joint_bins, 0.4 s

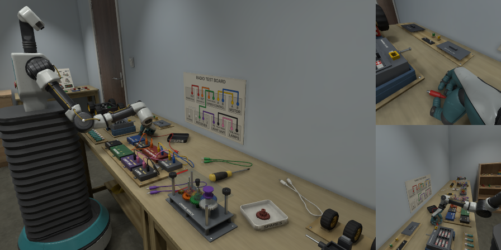R joints 22 29 81 70 -82 -21, 492 -277 0, -25 45 -86, 88 48 0, 8, tips 18 30 106, 18 64 108, 6 43 74, -10 40 67, -22 39 60. Torso joints 341. Base. Camera -110 -1652 533, 54 78 -31, 82 -57 -3

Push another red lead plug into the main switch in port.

127 127 128 127 128 128 17 128 130 128 128 126 128 128 128 128 128 128 128 128 128 128 128 128 128 128
